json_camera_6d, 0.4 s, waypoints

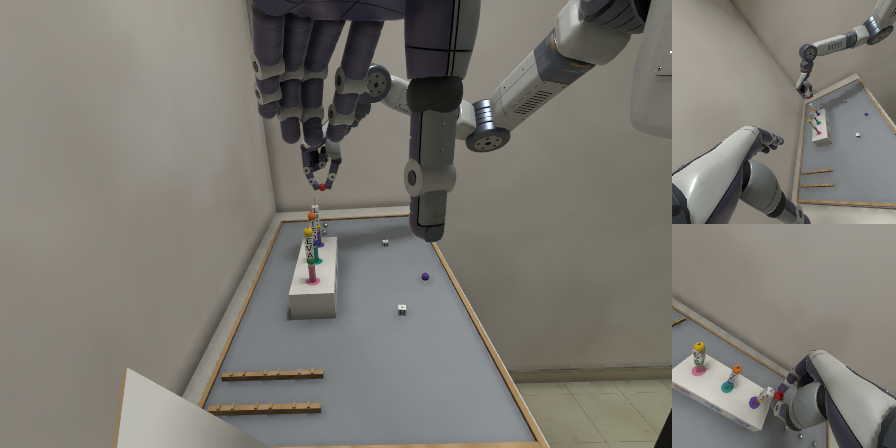R -29 -86 716, 6 95 31, -100 4 5, 2, tips 15 35 124, 16 60 125, 7 45 63, -10 42 56, -22 42 51. L 18 -37 199, -4 80 60, 41 56 -72, 96, tips 15 12 123, 21 -106 124, 4 -106 125, -13 -107 122, -28 -104 102. Base. Camera 408, -7 -92 -39
{"right": {"position": [-0.029, -0.086, 0.716], "rotation": [-0.037, 0.313, -0.949, -0.998, 0.044, 0.053], "gripper": 0.002, "thumb": [0.015, 0.035, 0.124], "index": [0.016, 0.060, 0.125], "middle": [0.007, 0.045, 0.063], "ring": [-0.010, 0.042, 0.056], "little": [-0.022, 0.042, 0.051]}, "left": {"position": [0.018, -0.037, 0.199], "rotation": [0.912, -0.211, 0.351, 0.408, 0.558, -0.723], "gripper": 0.096, "thumb": [0.015, 0.012, 0.123], "index": [0.021, -0.106, 0.124], "middle": [0.004, -0.106, 0.125], "ring": [-0.013, -0.107, 0.122], "little": [-0.028, -0.104, 0.102]}, "base": [0.000, 0.000, 0.000]}

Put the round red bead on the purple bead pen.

{"right": {"position": [-0.046, -0.077, 0.717], "rotation": [-0.038, 0.313, -0.949, -0.998, 0.044, 0.055], "gripper": 0.000, "thumb": [0.016, 0.042, 0.122], "index": [0.017, 0.052, 0.123], "middle": [0.007, 0.045, 0.063], "ring": [-0.010, 0.041, 0.057], "little": [-0.021, 0.042, 0.052]}, "left": {"position": [0.018, -0.038, 0.199], "rotation": [0.912, -0.211, 0.351, 0.407, 0.558, -0.723], "gripper": 0.096, "thumb": [0.015, 0.012, 0.123], "index": [0.021, -0.106, 0.124], "middle": [0.004, -0.106, 0.125], "ring": [-0.013, -0.107, 0.122], "little": [-0.028, -0.104, 0.102]}, "base": [0.000, 0.001, 0.000]}
